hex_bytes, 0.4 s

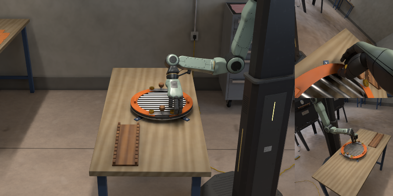R 154 1072 1975, -1 100 0, 7 0 -100, 29, tips 21 32 149, 30 81 150, 8 81 150, -13 48 79. Base. Camera 1140, 0 45 89, 100 0 0

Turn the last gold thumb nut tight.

5F975B7F6800800800BE77BF7C37FF8008008008007E77EF8008008007F9800805
